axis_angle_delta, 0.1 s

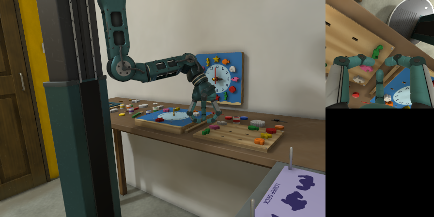R 337 160 53, -1 0 -100, -96 30 1, 27, tips 0 -22 137, 19 11 137, -19 11 137. Base. Camera 524 -734 325, -36 90 -22, 93 36 -6

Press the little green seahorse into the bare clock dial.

position: 0.9 -0.2 -1.0; rotation: -0.36 -0.69 -0.63 0.7; gripper: 2.7; thumb: 0.0 0.0 -0.1; index: 0.0 0.0 0.0; middle: 0.0 0.0 0.0
base: 0.0 0.0 0.0
